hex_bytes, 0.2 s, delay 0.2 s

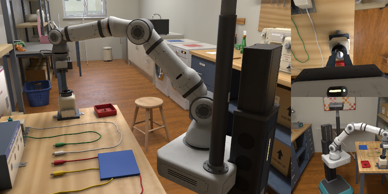R -378 325 1186, 1 100 0, -28 1 96, 24. Base. Camera 474, 0 31 95, 100 1 0

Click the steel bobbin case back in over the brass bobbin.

800800800800800800E4C800800800
